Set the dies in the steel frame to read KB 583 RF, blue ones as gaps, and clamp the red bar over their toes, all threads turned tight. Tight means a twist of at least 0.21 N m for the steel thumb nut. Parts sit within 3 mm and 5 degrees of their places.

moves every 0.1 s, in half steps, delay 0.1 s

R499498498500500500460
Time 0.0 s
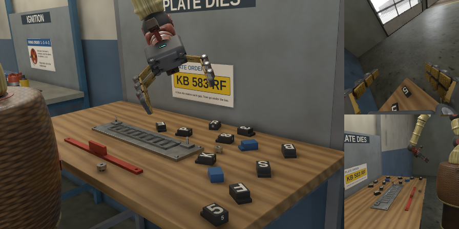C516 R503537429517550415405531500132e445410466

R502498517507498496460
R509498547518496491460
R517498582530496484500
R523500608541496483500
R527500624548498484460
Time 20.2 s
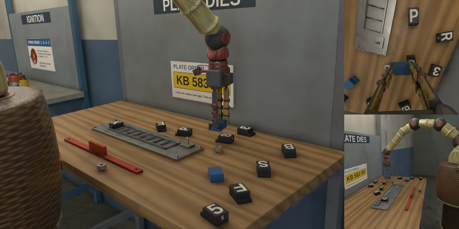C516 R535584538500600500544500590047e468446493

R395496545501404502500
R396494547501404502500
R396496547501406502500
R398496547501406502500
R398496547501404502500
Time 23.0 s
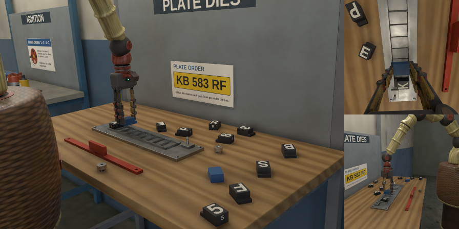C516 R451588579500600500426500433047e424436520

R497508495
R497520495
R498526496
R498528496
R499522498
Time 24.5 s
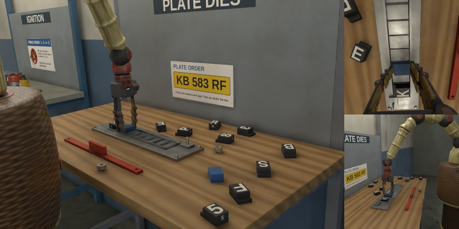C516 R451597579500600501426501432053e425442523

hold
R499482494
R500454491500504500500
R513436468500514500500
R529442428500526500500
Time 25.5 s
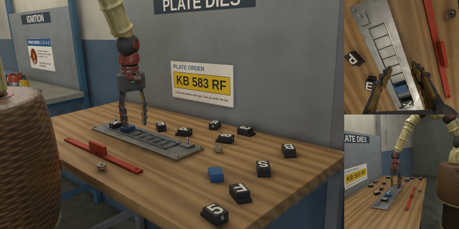C516 R462586554500600501410501456059e431427507

R551496382499538498500
R550498378497538499500
R550496378497538499500
R553498379498538501500
R551498380500538500500
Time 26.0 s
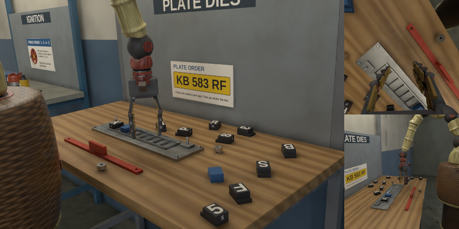C516 R477586521500600501400500492070e442423491

R554498380499536498500
R551496380497536499500
R551498380497538499500
R553498379497538499500
R553498379497538499500
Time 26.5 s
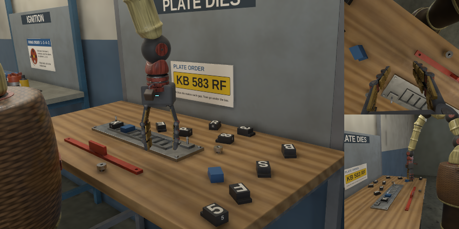C516 R490586491499600501403499525070e452421473

R553496379497538499500
R554498380499538498500
R554498380499536498500
R553498379497536499500
R553498379497538499500
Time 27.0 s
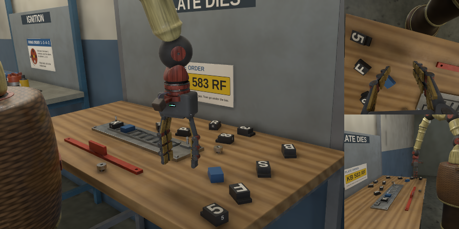C516 R504586460500600502416499555070e460421453

R553498379497538499500
R556498380497538499500
R550504390497534499500
R541512408497530499500
R530520437497522499500
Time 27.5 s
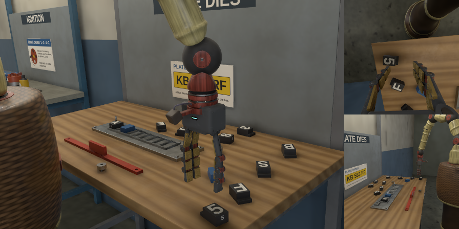C516 R516587431499600501438499579070e466425434

R518524466497516499500
R506520486497510499500
R501510497
hold
hold
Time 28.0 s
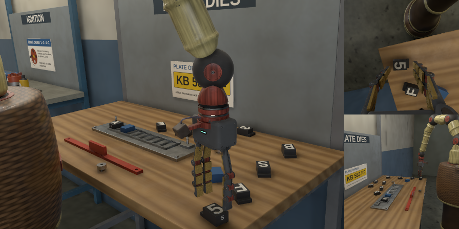C516 R520592424500600500447499585070e470431428

hold
hold
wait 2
R497496504
R496496505
hold
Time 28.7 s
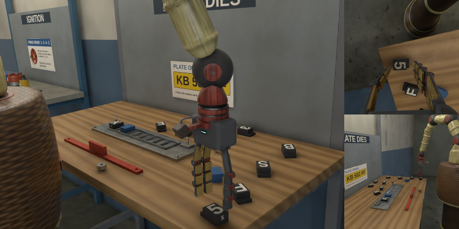C516 R520592424500600500447500585070e470431429

hold
hold
R502510499
R504522495500502500500
R503530494
R503528496500502500488
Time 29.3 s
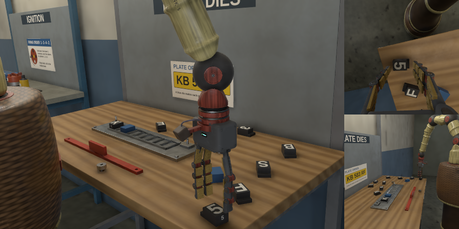C516 R520594424500600500447500585070e471433428

R497520499
R496510502499500498469
hold
R496500502
hold
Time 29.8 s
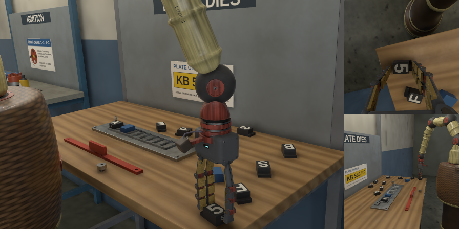C516 R521600423500600500448500585062e473437428

hold
hold
R496468502
R495438507500504500500
R485418535500514500500
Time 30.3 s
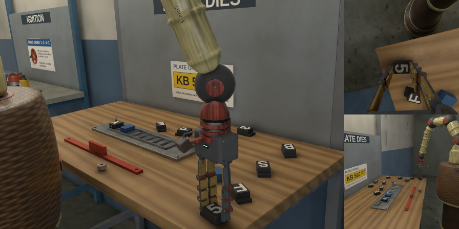C516 R521598423500600500448500585047e473436428

R466424568500524500500
R457448598500528500500
R453472611501530502500
R450492615501530502500
R450496615501530502500
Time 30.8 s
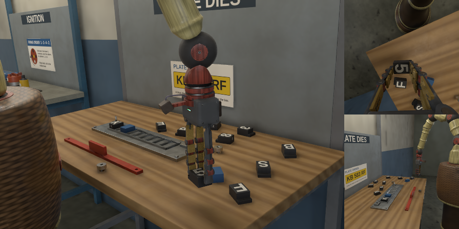C516 R513584441500600500465501594047e464422440

R448498614503530501500
R448496614503530501500
R448496614502530499500
R449496616500530500500
R450498615501530502500
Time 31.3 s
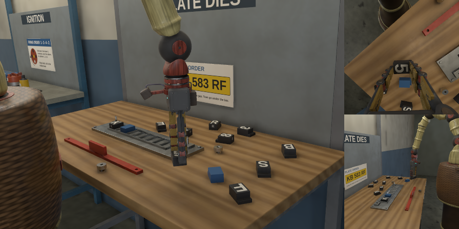C516 R501583470500600499491501600047e457419458

R452498614503530501500
R452498614503530501500
R449498613503530501500
R449498613503530501500
R452498614503530501500
